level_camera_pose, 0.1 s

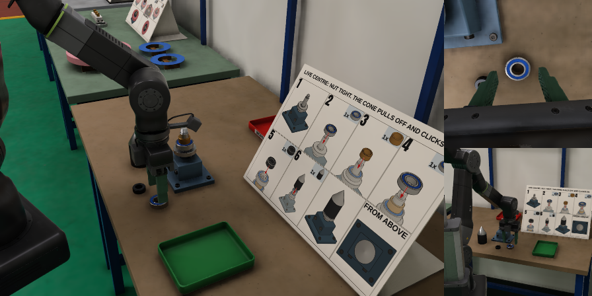R -137 552 753, 0 100 0, 42 0 -91, 59. Base. Camera 595, 0 51 86, 100 0 0
R466638438500600500542500409059 B500500500

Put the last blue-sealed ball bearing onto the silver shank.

R466640438500600500542500409059
